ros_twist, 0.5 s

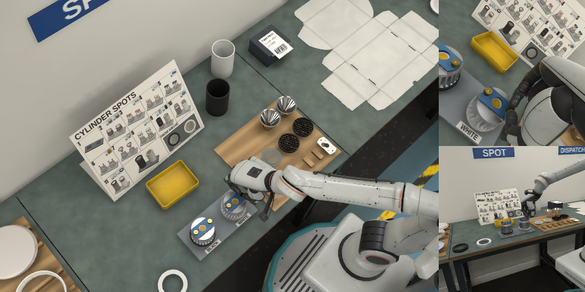R 483 161 88, 0 2 -100, 100 4 0, 0, tips 24 51 154, 26 79 156, 9 64 89, -15 60 79, -31 60 72. Base. Camera 214 678 1566, 26 -36 -89, -76 -65 4

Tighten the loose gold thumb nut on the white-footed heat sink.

twist: {linear: {x: -0.004, y: 0.000, z: -0.001}, angular: {x: 0.01, y: 0.02, z: -1.27}}
gripper: {position: 0.000}
thumb: {thumb_x: 0.000, thumb_y: 0.000, thumb_z: 0.000}
index: {index_x: 0.000, index_y: 0.000, index_z: 0.000}
middle: {middle_x: 0.000, middle_y: 0.000, middle_z: 0.000}
ring: {ring_x: 0.000, ring_y: 0.000, ring_z: 0.000}
little: {little_x: 0.000, little_y: 0.000, little_z: 0.000}
cmd_vel: {linear: {x: 0.000, y: 0.000}, angular: {z: 0.000}}
